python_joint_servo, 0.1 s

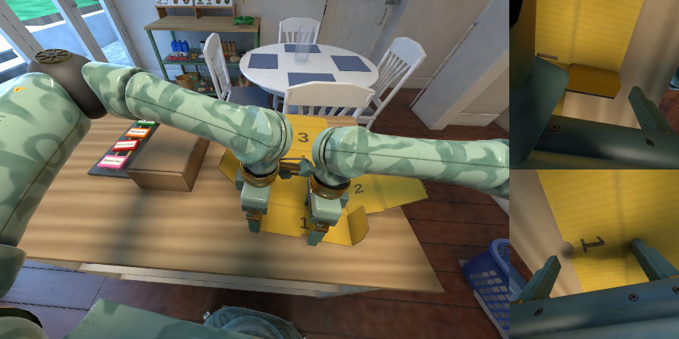R joints 100 31 -93 120 125 -107 32, 397 -90 22, -14 -1 -99, 99 2 -14, 97. L joints 112 21 -98 121 123 -98 38, 395 40 54, -1 -1 -100, -100 0 1, 100. Torso joints 194. Base. Camera 206 14 421, 62 12 -77, 19 -98 0
right.servo_j([1.746, 0.534, -1.621, 2.094, 2.184, -1.861, 0.559])
right.gripper.move(0.097)
left.servo_j([1.948, 0.374, -1.711, 2.108, 2.140, -1.702, 0.671])
left.gripper.move(0.100)
torso.move(0.194)
base.move(0.000, 0.000, 0.000)

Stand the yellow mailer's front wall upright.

right.servo_j([1.729, 0.531, -1.624, 2.067, 2.199, -1.859, 0.536])
right.gripper.move(0.098)
left.servo_j([1.951, 0.375, -1.708, 2.099, 2.147, -1.705, 0.662])
